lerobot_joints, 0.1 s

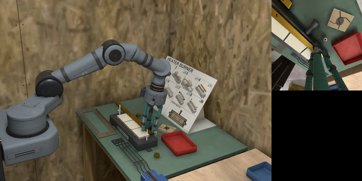R joints -43 55 57 63 -23 82 -125, 603 15 60, -15 4 -99, 99 0 -15, 37. Torso joints 797. Base. Camera -110 -1090 826, 46 79 -40, 87 -49 3
{"j1.pos": -42.6, "j2.pos": 54.9, "j3.pos": 57.3, "j4.pos": 62.6, "j5.pos": -23.1, "j6.pos": 81.6, "j7.pos": -125.5, "grip.pos": 29, "t1.pos": 796.5, "forward.pos": 0.0, "left.pos": 0.0, "turn_left.pos": 0.0}

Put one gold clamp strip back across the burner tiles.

{"j1.pos": -42.2, "j2.pos": 54.6, "j3.pos": 57.6, "j4.pos": 62.2, "j5.pos": -22.7, "j6.pos": 81.7, "j7.pos": -125.9, "grip.pos": 37, "t1.pos": 796.5, "forward.pos": 0.1, "left.pos": 0.0, "turn_left.pos": 0.0}
